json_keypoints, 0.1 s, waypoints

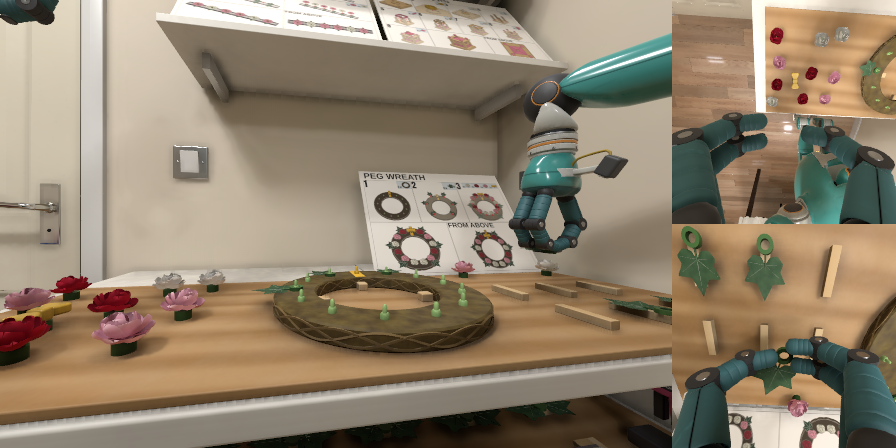R 513 -404 937, 0 1 -100, -13 99 1, 9, tips 0 -15 129, 12 10 130, -12 14 131. L 480 284 1179, 0 0 -100, 0 -100 0, 32, tips 0 25 130, 12 -24 131, -12 -24 131. Base. Head -9 0. Camera 184 -15 980, 99 -16 0, -16 -99 0
{"right": {"points": [513.5, -405.3, 1057.0, 514.9, -418.5, 936.8, 511.2, -389.4, 937.2], "thumb": [0.0, -14.7, 129.4], "index": [11.5, 9.7, 129.7], "middle": [-11.5, 13.7, 131.5]}, "left": {"points": [479.6, 284.4, 1298.8, 479.7, 258.2, 1178.8, 479.7, 310.5, 1178.8], "thumb": [0.0, 25.4, 129.6], "index": [11.5, -24.1, 130.6], "middle": [-11.5, -24.1, 130.6]}, "base": [0.0, 0.0, 0.000], "head": [-0.164, -0.001]}

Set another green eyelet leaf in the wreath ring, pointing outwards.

{"right": {"points": [519.6, -365.9, 1057.0, 517.8, -374.3, 936.9, 521.3, -354.6, 937.1], "thumb": [0.0, -12.2, 128.2], "index": [11.5, 9.6, 129.7], "middle": [-11.5, 8.9, 129.4]}, "left": {"points": [479.9, 284.3, 1298.1, 480.0, 258.4, 1178.1, 480.0, 310.1, 1178.1], "thumb": [0.0, 25.1, 130.0], "index": [11.5, -24.1, 130.5], "middle": [-11.5, -24.1, 130.5]}, "base": [0.3, 0.0, 0.001]}
